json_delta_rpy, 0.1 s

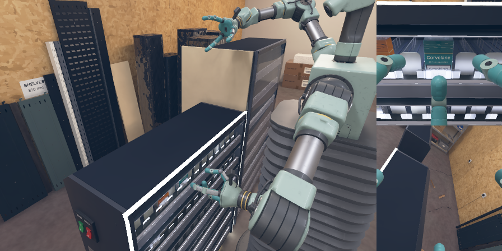R 525 -50 527, 23 93 -29, 97 -21 12, 142, tips 0 -82 147, 71 41 147, -71 41 147. L 353 339 58, 100 -4 -9, 1 -86 50, 63, tips 0 54 147, 47 -28 147, 8 4 130. Camera 57 902 616, 48 -76 -45, -85 -53 0

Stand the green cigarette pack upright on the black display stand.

{"left": {"position": {"x": 7.0, "y": -0.6, "z": -3.2}}}
